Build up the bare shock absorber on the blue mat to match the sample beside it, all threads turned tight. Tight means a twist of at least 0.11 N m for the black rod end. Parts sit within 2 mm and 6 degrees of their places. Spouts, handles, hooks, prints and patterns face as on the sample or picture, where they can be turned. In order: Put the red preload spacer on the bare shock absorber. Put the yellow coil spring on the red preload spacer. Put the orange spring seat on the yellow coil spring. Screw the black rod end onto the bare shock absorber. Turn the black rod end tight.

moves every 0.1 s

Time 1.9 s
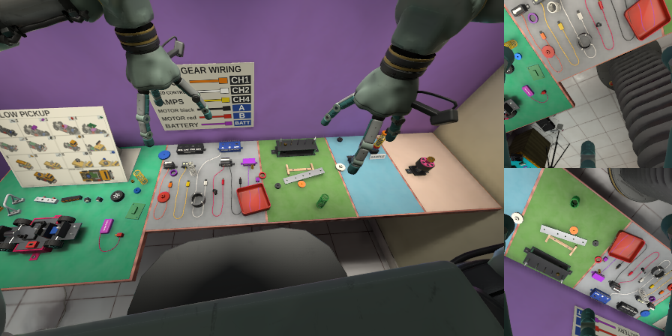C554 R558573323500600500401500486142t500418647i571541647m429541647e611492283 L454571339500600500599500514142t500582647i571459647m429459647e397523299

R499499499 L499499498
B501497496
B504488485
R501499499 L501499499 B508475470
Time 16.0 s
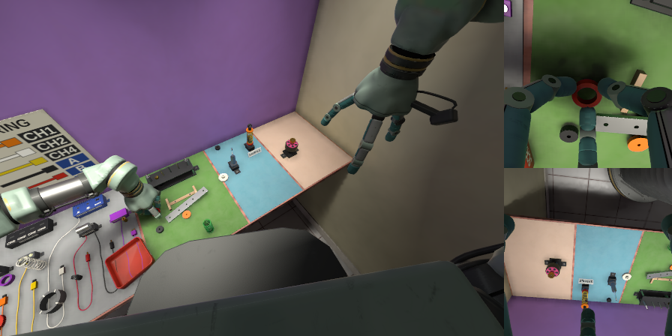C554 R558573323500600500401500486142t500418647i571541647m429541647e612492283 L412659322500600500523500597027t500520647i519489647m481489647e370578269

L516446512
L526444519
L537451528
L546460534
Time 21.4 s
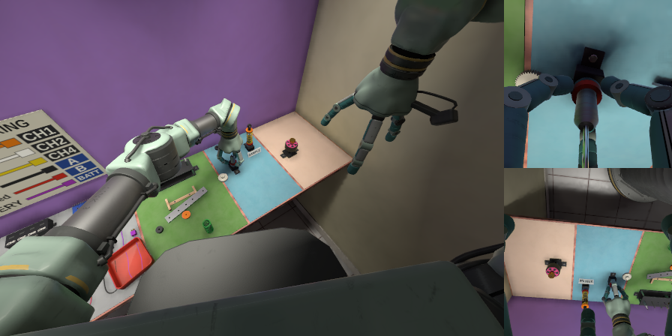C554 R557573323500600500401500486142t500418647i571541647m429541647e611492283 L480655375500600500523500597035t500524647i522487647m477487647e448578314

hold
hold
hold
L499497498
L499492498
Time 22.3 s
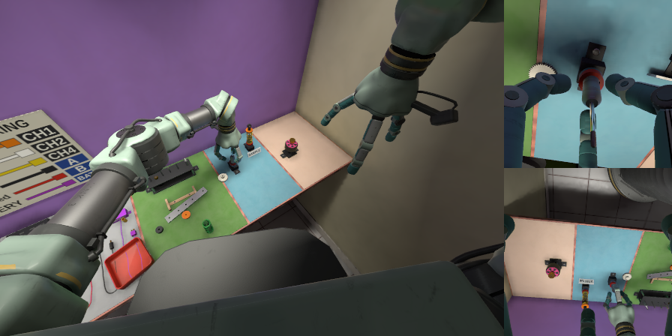C554 R557573323500600500401500486142t500418647i571541647m429541647e611492282 L478645374500600500523500597040t500528647i524486647m476486647e441574315

L460455470
L444466459
L434479452
L428489447
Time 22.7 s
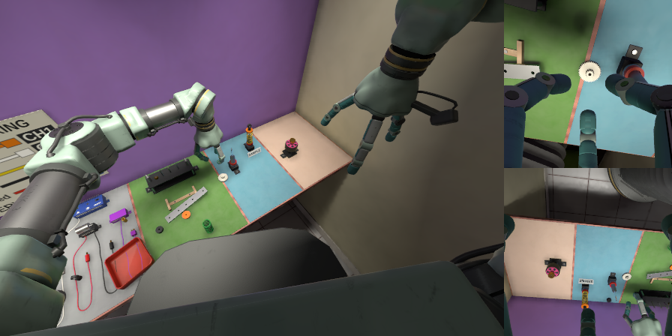C554 R557573323500600500401500486142t500418647i571541647m429541647e611492283 L462635362500600501523499597040t500528647i524486647m476486647e417569312

L426496445
L426498445
L426499445
L426499446
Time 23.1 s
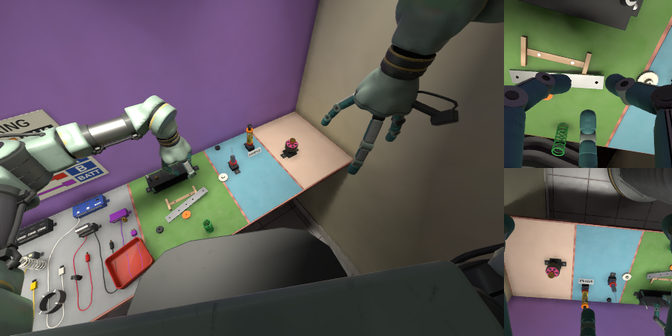C554 R558573323500600500401500486142t500418647i571541647m429541647e612492283 L439634345500600501523499597040t500528647i524486647m476486647e391568298

L426499446
L426499446
L426499445
L426499445
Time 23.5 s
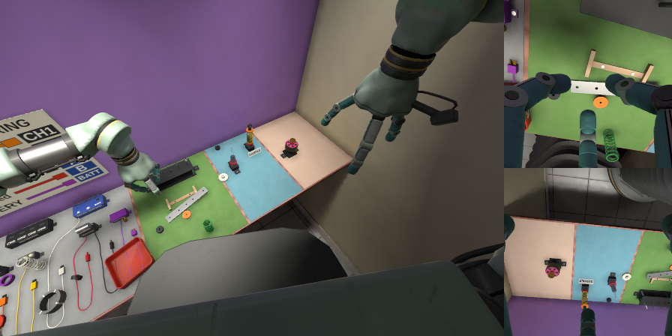C554 R558573323500600500401500486142t500418647i571541647m429541647e612492283 L415634328500600500523500597040t500528647i524486647m476486647e372566278

L427499445
L427499447
L427499447
L427499446
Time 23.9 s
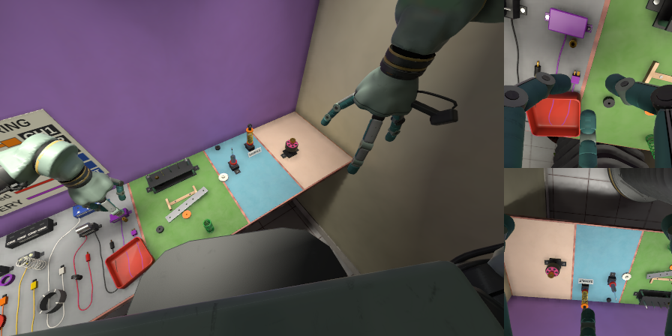C554 R558573323500600500401500486142t500418647i571541647m429541647e612492283 L392635312500600500523500597040t500528647i524486647m476486647e360562254

L427498446
L427498446
L427498447
L427498447
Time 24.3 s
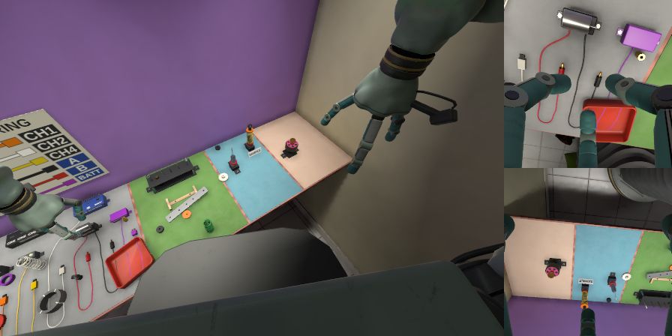C554 R558573323500600500401500486142t500418647i571541647m429541647e612492283 L368635295500600500523500597040t500528647i524486647m476486647e355556231

L427498447
L427498446
L427498446
L427498446
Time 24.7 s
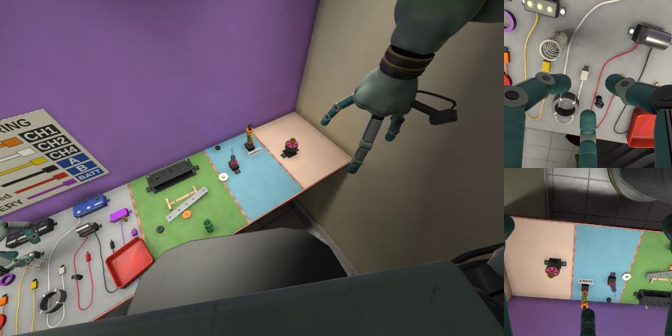C554 R558573324500600500401500486142t500418647i571541647m429541647e612492284 L345635279501600500523500597040t500528647i524486647m476486647e356550215

L427498446
L427498447
L427499447e502498490
L427500447e500504499
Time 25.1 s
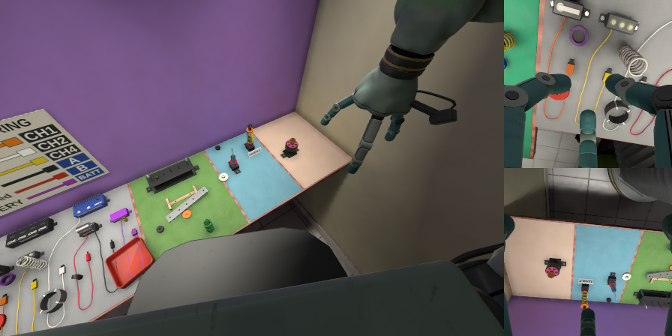C554 R558573324500600500401500486142t500418647i571541647m429541647e612492284 L321635262501600500523500597040t500528647i524486647m476486647e357547209

L429502447
L436507452
L445513459
L461516471
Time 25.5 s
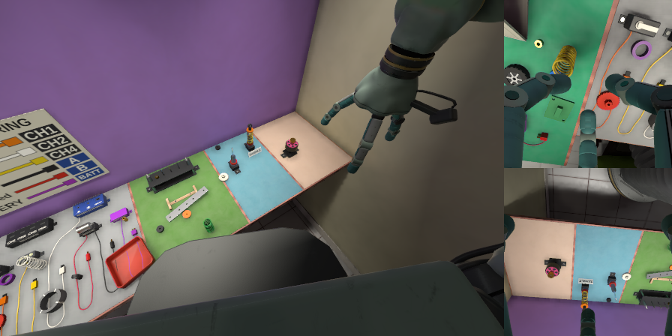C554 R558573324500600500401500486142t500418647i571541647m429541647e612492284 L301638248501600500523500597040t500528647i524486647m476486647e357551213

L477517482
L490512492
L497506496
hold
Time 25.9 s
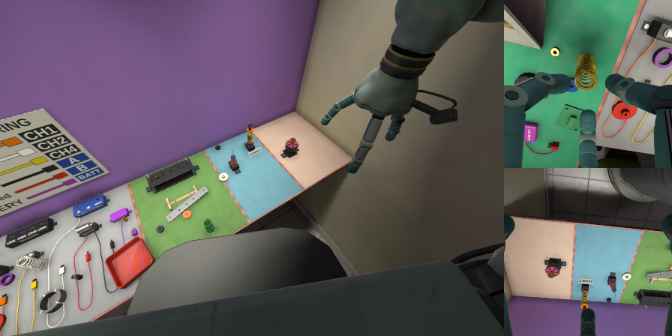C554 R558573324500600500401500486142t500418647i571541647m429541647e612492284 L297642245501600500523500597040t500528647i524486647m476486647e356554219

hold
hold
hold
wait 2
L503498501
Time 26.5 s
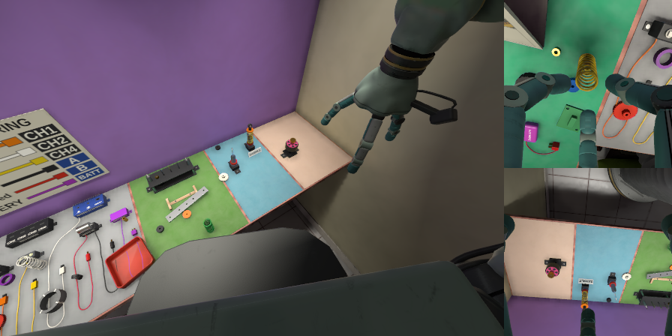C554 R558573324500600500401500486142t500418647i571541647m429541647e612492284 L297642245500600500523500597040t500528647i524486647m476486647e356554219

hold
hold
hold
L501503499t500497500i498501500m502501500
L499510499t500496499i496502499m504503499
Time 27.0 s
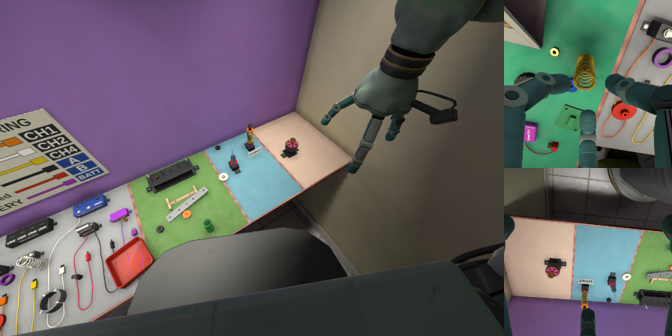C554 R558573324500600500401500486142t500418647i571541647m429541647e612492284 L297642245500600500523500597039t500527647i524486647m476486647e356554219

L499519498t500492498i491505497m509505497
L498524499t500499500i499500500m501501500
L499522499
L500517499m497498501
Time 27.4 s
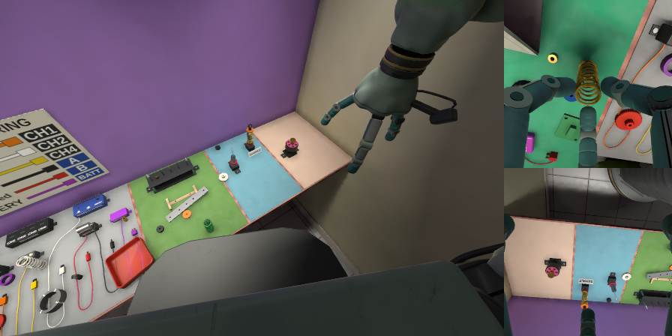C554 R558573324500600500401500486142t500418647i571541647m429541647e612492284 L296649245500600500523500597031t500524647i520488646m480489646e356559224

hold
L502503499i501500500
hold
hold
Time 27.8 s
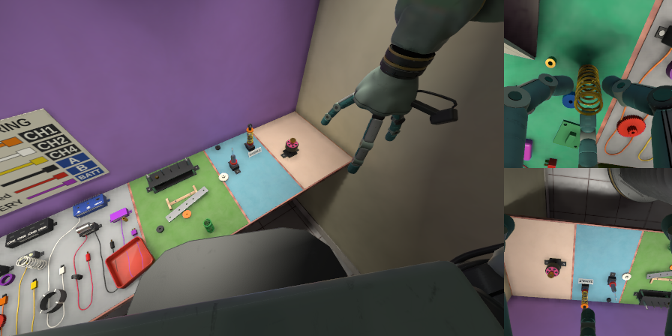C554 R558573324500600500401500486142t500418647i571541647m429541647e612492284 L296652245500600500523500597034t500524647i521488646m478488646e356561225

hold
hold
Lt500494500i496502500m504502500
hold
Lt500494500i496502500m504502500
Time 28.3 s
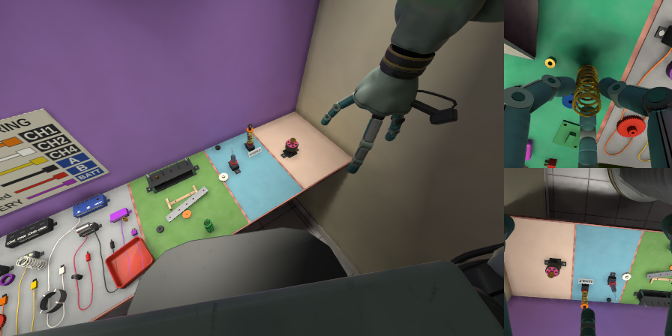C554 R558573324500600500401500486142t500418647i571541647m429541647e612492284 L296652245500600500523500597026t500520647i519489647m481489647e356561225

Lt500494500i496502500m504503500
Lt500499500i500501500m502501500
Lt500496498i496503498m504503498
Lt500493496i491506495m508505495
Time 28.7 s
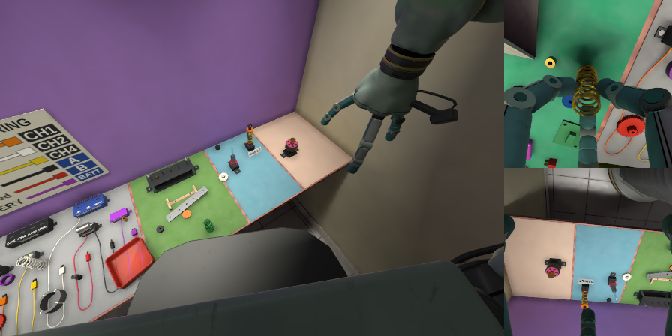C554 R558573324500600500401500486142t500418647i571541647m429541647e612492284 L296652245500600500523500597024t500518647i518490647m483490647e356561225

Lt500490495i488507494m511507494
hold
Li489506495m510506495
hold
hold
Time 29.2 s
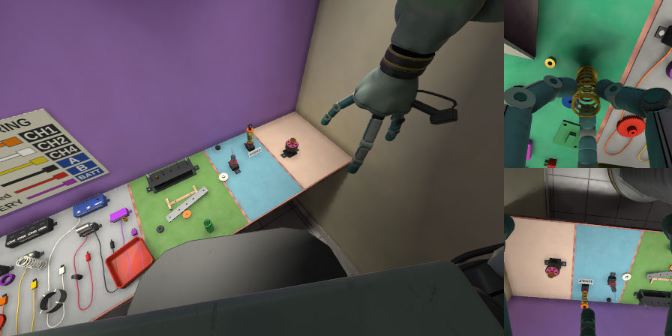C554 R558573324500600500401500486142t500418647i571541647m429541647e612492284 L296652245500600500523500597022t500517646i518490646m483490646e356561225

L501492499
L501484499
L502468500
L505454501
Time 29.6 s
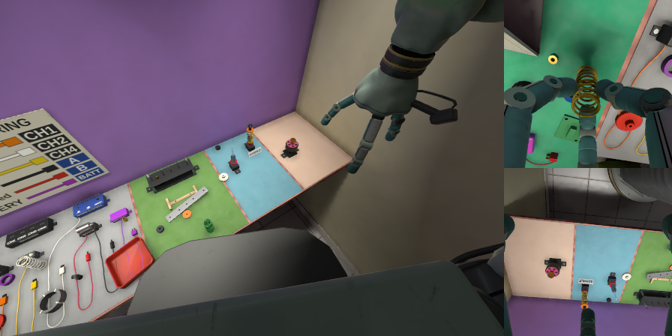C554 R558573324500600500401500486142t500418647i571541647m429541647e612492284 L296647245500600500523500597022t500517646i518490646m483490646e356558223

L511443506
L519438511
L533443522
L546451531e506483468
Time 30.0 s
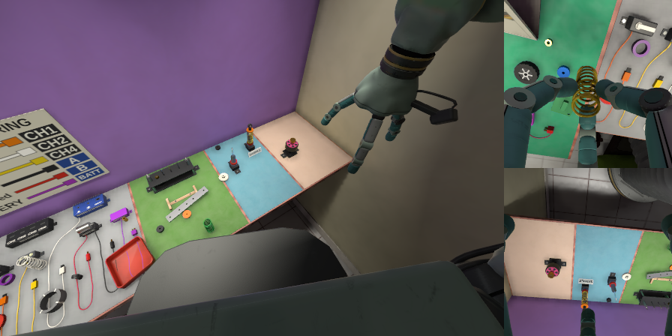C554 R558573324500600500401500486142t500418647i571541647m429541647e612492284 L303629249500600500523500597022t500517646i518490646m483490646e357549211

L559466541e506489476
L567478547e503496487
L572489549
L574493551
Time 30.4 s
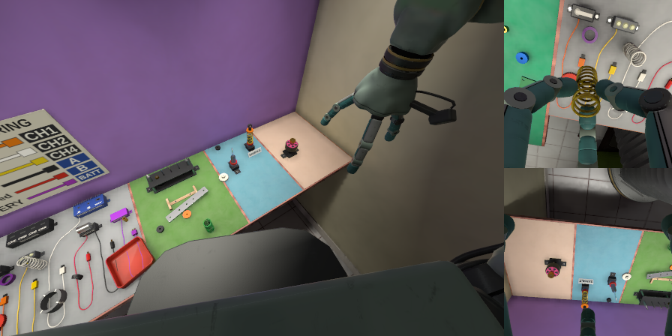C554 R558573324500600500401500486142t500418647i571541647m429541647e612492284 L323622264500600500523500597022t500517646i518490646m483490646e358547205

L574495550i488505494
L574495551
L574496550
L574496550t500495498i492504497m507504497
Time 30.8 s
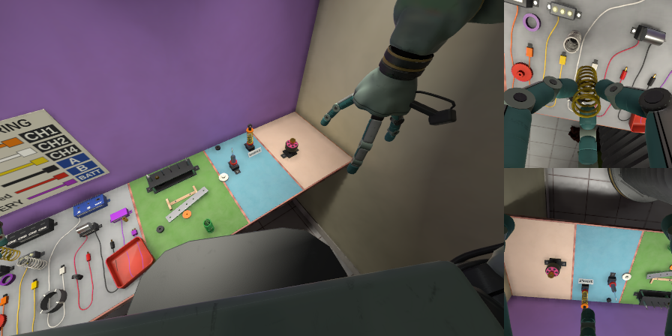C554 R558573324500600500401500486142t500418647i571541647m429541647e612492284 L346621280500600500523500597022t500517646i517489646m483490646e357548211

L574496550
L574495550
L574495550
L574495550
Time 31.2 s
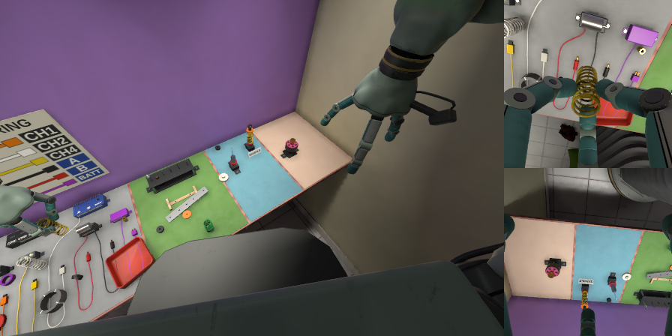C554 R558573324500600500401500486142t500418647i571541647m429541647e612492284 L369620297500600500523500597023t500517647i517489646m483490646e355553226

L574495550e506515572
L574495550
L574495551
L573495551
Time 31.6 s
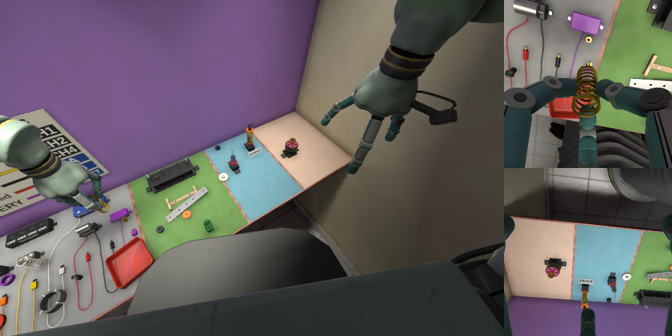C554 R558573323500600500401500486142t500418647i571541647m429541647e612492283 L392619313500600500523500597023t500517647i517489646m483490646e358557248

L573495550
L573495550
L574495550
L574495550
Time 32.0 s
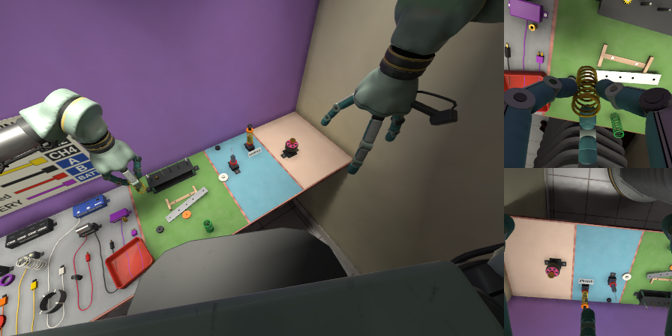C554 R558573323500600500401500486142t500418647i571541647m429541647e612492283 L415618329500600500523500597023t500517647i517489646m483490646e368561273

L574495550
L573495550
L573496550
L573496550
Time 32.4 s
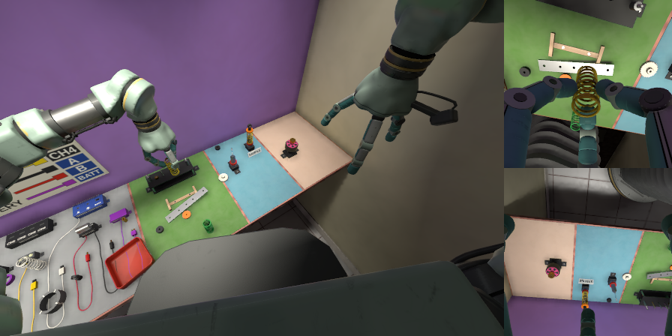C554 R558573323500600500401500486142t500418647i571541647m429541647e612492283 L438617345500600499523501597023t500517647i517489646m483490646e385561294

L573495550
L572495549t500494497i491505496m509504496
L572495549t500493497i490506495m510505496
L571496548t500492496i489507494m511506495
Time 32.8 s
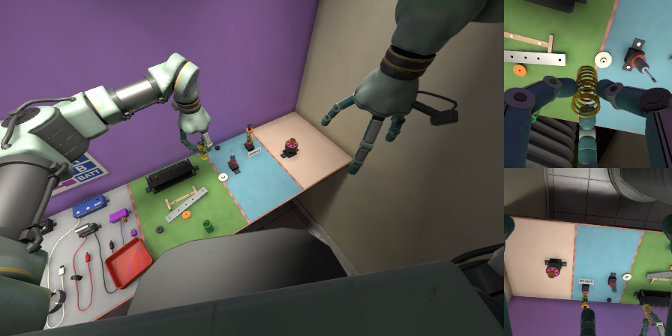C554 R558573323500600500401500486142t500418647i571541647m429541647e611492283 L461616361500600499523501597022t500517646i517490646m483490646e408560310

L565499544
L556501538i489506495
L540504527t500492497
L525506517
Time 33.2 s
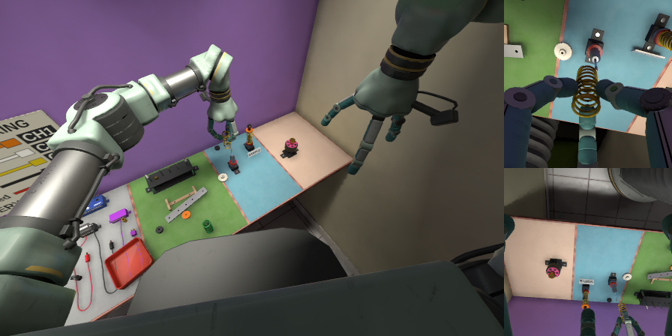C554 R557573323500600500401500486142t500418647i571541647m429541647e611492282 L479617373500600499523501597022t500517646i517490646m483490646e433558317

L511505508
hold
hold
hold
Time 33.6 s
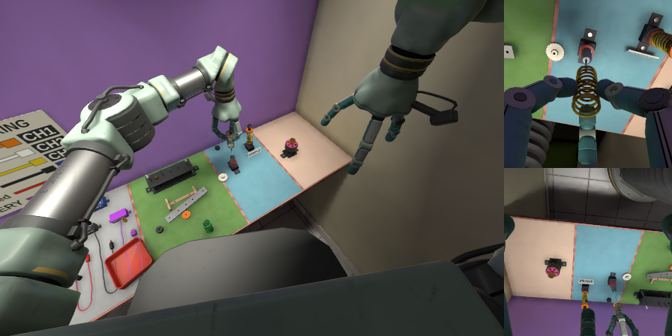C554 R557573323500600500401500485142t500418647i571541647m429541647e611492283 L481618375500600500523500597022t500517647i517490646m483490646e439558318

hold
hold
hold
hold
L497498497
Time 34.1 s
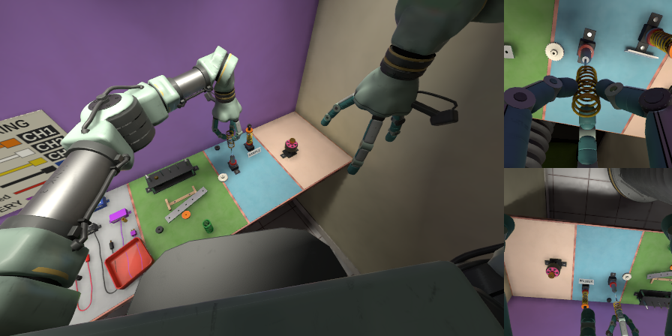C554 R557573323500600500401500486142t500418647i571541647m429541647e611492282 L481618375500600500523500597022t500517647i517490646m483490646e439558318

Li488505495m510506495
hold
hold
Lt500495498i492503497m507504497
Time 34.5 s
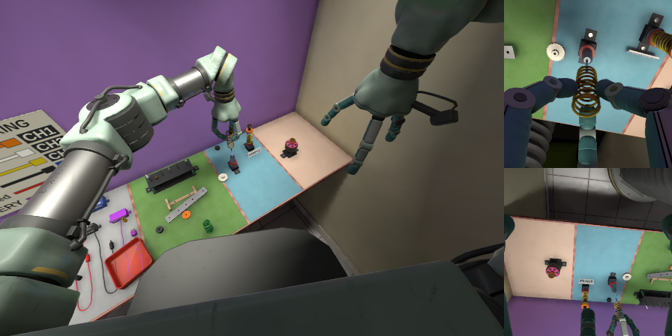C554 R557573323500600500401500486142t500418647i571541647m429541647e611492283 L480618375500600500523500597022t500517646i517489646m483490646e438558318

hold
hold
L499504498
L499511497
L499523497e505518498
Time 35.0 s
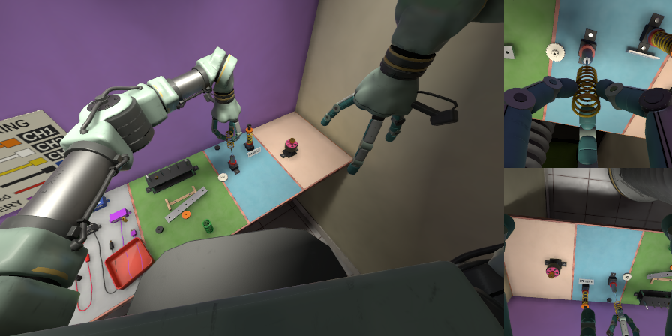C554 R557573323500600500401500486142t500418647i571541647m429541647e611492283 L480620375500600500523500597023t500517647i517489646m483490646e438559318

L499531497e508525498
L500535498
L499535498
L499531498
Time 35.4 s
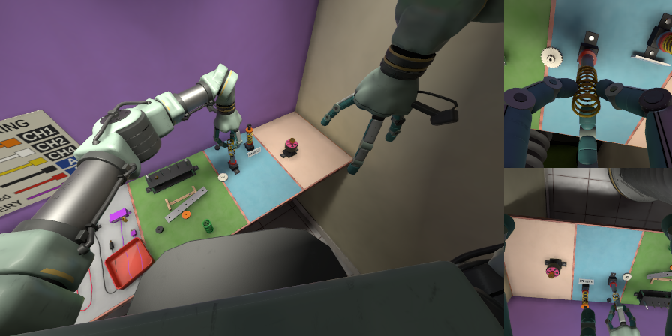C554 R557573323500600500401500486142t500418647i571541647m429541647e611492282 L481630375500600500523500597023t500517647i517489646m483490646e440566317

L499528498
L499524498
L499521498
L499515498
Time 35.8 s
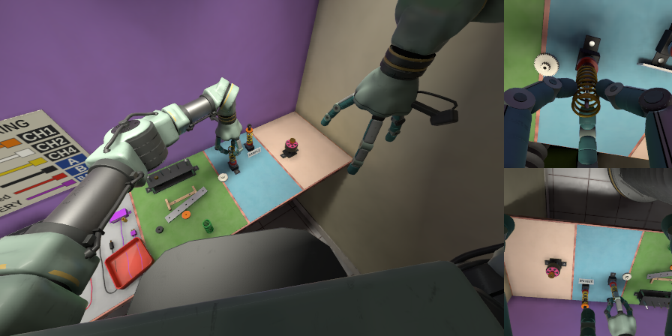C554 R557573323500600500401500486142t500418647i571541647m429541647e611492283 L481639375500600500523500597023t500517647i517489646m483490646e442572316

L499510498
Li492505497
hold
hold
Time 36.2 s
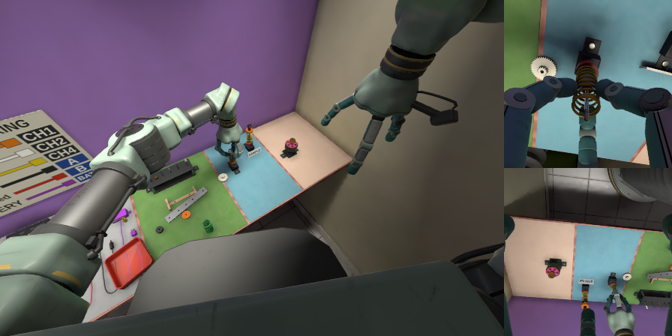C554 R557573323500600500401500486142t500418647i571541647m429541647e611492283 L481642375500600500523500597023t500517647i518489646m483490646e442573316

Lt500496498i494503497m506503497
Lt500499499i498501499m502501499
Lt500501500i501499500m499500500
Lt500502500i502499500m498499500
L499499498t500503500i503498500m497498500
Lt500504500i504498500m496498500
Lt500509500i506497500m494497500
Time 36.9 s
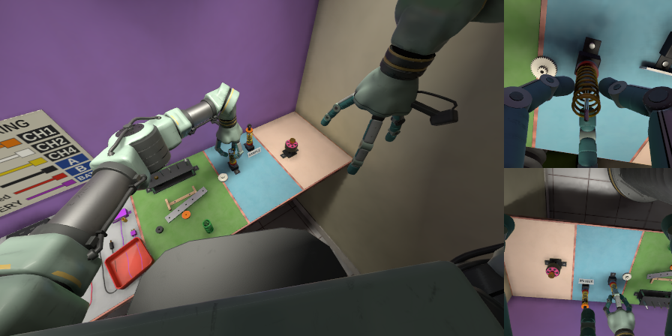C554 R557573323500600500401500486142t500418647i571541647m429541647e611492283 L481642375500600500523500597030t500521647i521488647m480488646e442573316

Li504498500
hold
hold
L499497498
L499493498
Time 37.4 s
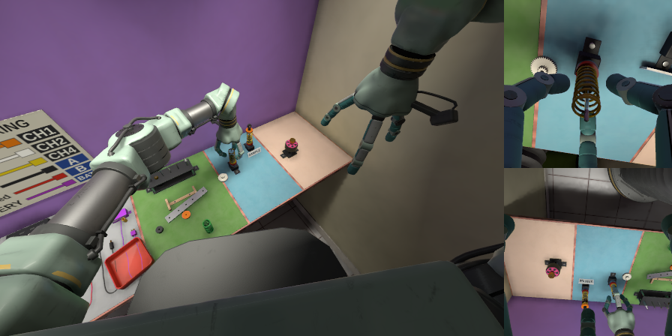C554 R557573323500600500401500486142t500418647i571541647m429541647e611492283 L481642375500600500523500597042t500529647i525486647m475486646e442573316

L499485497
L496472494
L492462487
L482461474
